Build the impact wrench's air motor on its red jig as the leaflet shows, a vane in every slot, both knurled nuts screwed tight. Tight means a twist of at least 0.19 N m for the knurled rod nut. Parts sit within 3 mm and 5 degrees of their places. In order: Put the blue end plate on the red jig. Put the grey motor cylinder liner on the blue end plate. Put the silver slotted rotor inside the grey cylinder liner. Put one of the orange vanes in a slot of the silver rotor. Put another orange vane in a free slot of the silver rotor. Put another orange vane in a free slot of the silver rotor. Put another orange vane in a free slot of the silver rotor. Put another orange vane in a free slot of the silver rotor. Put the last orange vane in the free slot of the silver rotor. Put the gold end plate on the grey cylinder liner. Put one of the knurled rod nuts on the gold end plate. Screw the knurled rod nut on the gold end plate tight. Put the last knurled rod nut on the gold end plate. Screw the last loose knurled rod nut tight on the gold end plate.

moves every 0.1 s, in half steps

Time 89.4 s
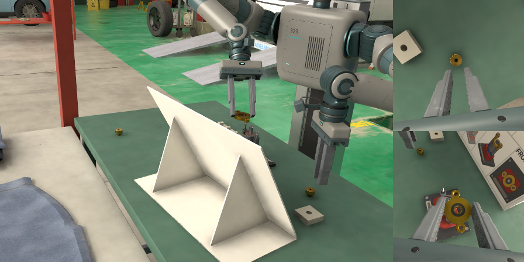C522 R541604536507577437401500490049e491514639 L587628485500600500492500600023e668578504

R542522470498476500500
R519522489498486500500
R506512499
hold
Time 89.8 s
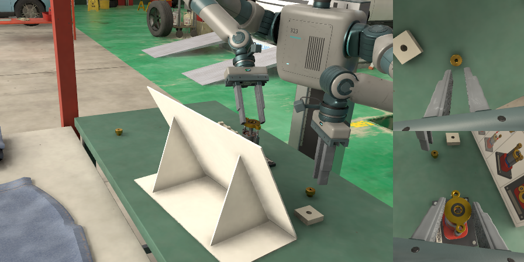C522 R547607531513576437402500479049e493517635 L587628485500600500492500600023e668578504

hold
hold
hold
R501500504500498500500 L482512501500500500518
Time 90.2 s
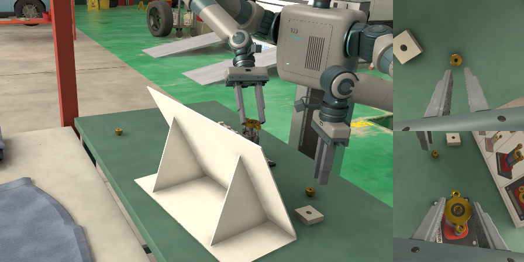C522 R547607531514576437402500479049e493517635 L587628485500600500492500600023e668578504

R501502506 L465528497
R501506506 L463542497
R499510504500498500500 L476544499
R501518504 L492530501498500500500
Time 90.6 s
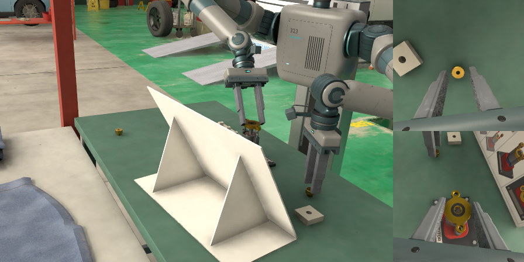C522 R547609532514576437402500478049e492518635 L582634484500600501491499600041e663580504

R501524504
R503530504
R500528502e497526490
R500520502
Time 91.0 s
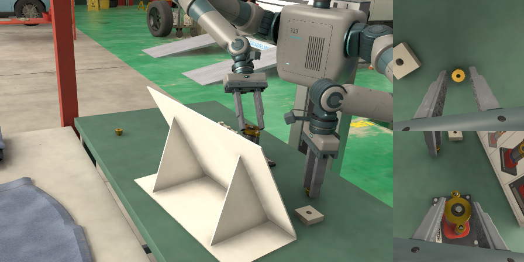C522 R547613532514577437403500477049e491522634 L582636484500600500492500600041e664581504

L500498502
hold
hold
R501500504500500500514 L500498502500500500470
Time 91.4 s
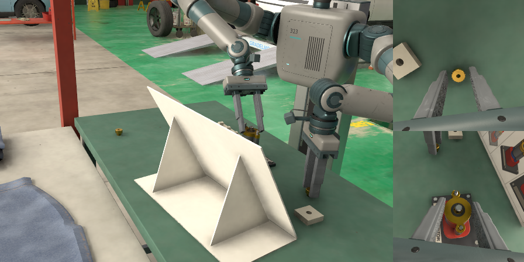C522 R547614532514576437403500478049e491523634 L582636484500600500492500600041e664581504

R501500504500500500511
hold
hold
R499494504 L499494504500496500500
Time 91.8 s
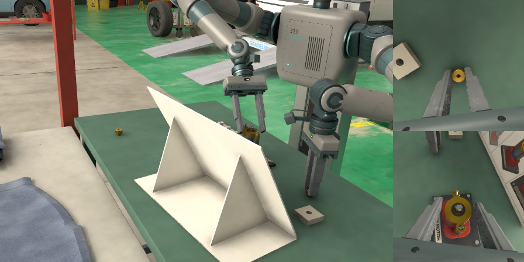C522 R547615532514576437403500478060e491523633 L582636484500600500492500600024e664581504

R489474508504500501500 L495482509500482500500
R474456514508500503500 L488466518500462500500
R441446525515500504500 L477448534498436500500e475470493
R410452537519500503500 L465438549498416500500e468452490
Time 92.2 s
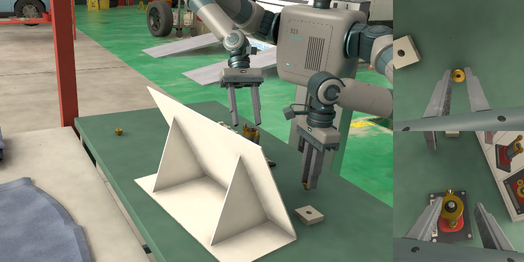C522 R543610533513579440403499477060e493515636 L580632486500600500473500596024e662580504

R385466545521500503500 L456434561500404500500e460440490
R378480548521500503500 L451438568502400500500e456440492
R374494550521500505500 L451440570502396500500e449446495
R376502550521500505500 L450442572500396500500e449442497
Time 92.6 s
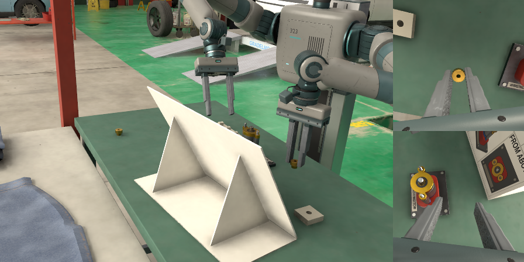C522 R520605541511587451403500478060e488511647 L571621498500600500420500560024e656570502

R376508550523500505500 L452444572500396500500e443448500
R376510550523500505500 L450446574500396500500e440444503
R374514550521500505500e480528515 L448448574502396500500e440448505
R374516550521500505500e479532519 L446450574500396500500e437456509
